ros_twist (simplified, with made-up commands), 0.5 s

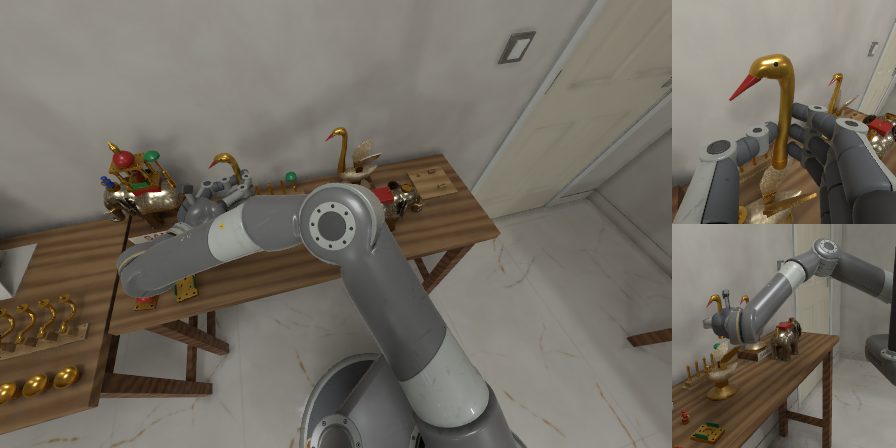R 153 696 1074, 92 35 -14, 36 -93 -1, 11, tips 0 -19 175, 30 15 177, 0 15 178, -30 15 177. Base. Head 43 56. Camera -8 206 1563, 41 38 -83, 68 -73 0

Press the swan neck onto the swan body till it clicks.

twist: {linear: {x: -0.105, y: 0.089, z: -0.104}, angular: {x: 0.01, y: 0.01, z: -0.24}}
gripper: {position: 0.000}
thumb: {thumb_x: 0.000, thumb_y: 0.000, thumb_z: 0.000}
index: {index_x: 0.000, index_y: 0.000, index_z: 0.000}
middle: {middle_x: 0.000, middle_y: 0.000, middle_z: 0.000}
ring: {ring_x: 0.000, ring_y: 0.000, ring_z: 0.000}
cmd_vel: {linear: {x: 0.000, y: 0.000}, angular: {z: 0.000}}
head: {pan: 0.00, tilt: 0.00}
